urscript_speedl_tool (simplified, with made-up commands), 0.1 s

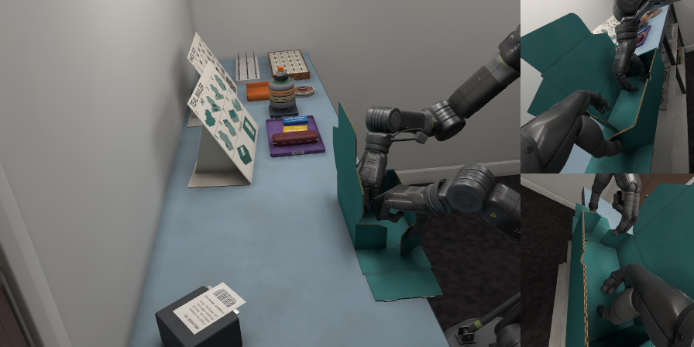R 237 699 1053, 0 100 2, -50 2 -87, 25, tips 15 25 125, 23 64 125, 6 67 125, -9 40 66, -21 39 59. L 252 643 889, -20 96 20, 67 28 -68, 62, tips 15 -7 124, 24 -84 125, 6 -85 125, -10 -40 66, -21 -39 60. Base. Camera 1617, -4 48 87, 100 8 0

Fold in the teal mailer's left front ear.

right: speedl(in_tool([0.000, 0.000, 0.000, 0.00, 0.00, 0.00]), a=5)
right: rq_move(156)
right: set_thumb([0.000, 0.000, 0.000])
right: set_index([0.000, 0.000, 0.000])
right: set_middle([0.000, 0.000, 0.000])
right: set_ring([0.000, 0.000, 0.000])
right: set_little([0.000, 0.000, 0.000])
left: speedl(in_tool([0.079, -0.112, 0.043, -0.38, -0.02, -0.45]), a=5)
left: rq_move(96)
left: set_thumb([0.000, 0.000, 0.000])
left: set_index([0.000, 0.000, 0.000])
left: set_middle([0.000, 0.000, 0.000])
left: set_ring([0.000, 0.000, 0.000])
left: set_little([0.000, 0.000, 0.000])
set_base([0.000, 0.000, 0.00])
